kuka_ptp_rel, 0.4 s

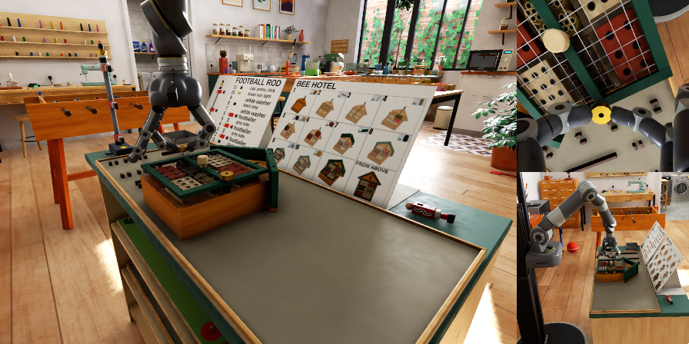R joints 7 46 44 110 -61 51 -91, 515 240 119, 1 0 -100, -79 61 -1, 20, tips 0 -25 157, 30 105 172, 0 19 160, -30 101 174. Torso joints 767. Camera 186 -328 309, 67 65 -36, 69 -72 0

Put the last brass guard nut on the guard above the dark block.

PTP_REL {A1 -0.60, A2 0.87, A3 -0.82, A4 -0.07, A5 -0.60, A6 -0.93, A7 0.91}
GRIP(4.8)
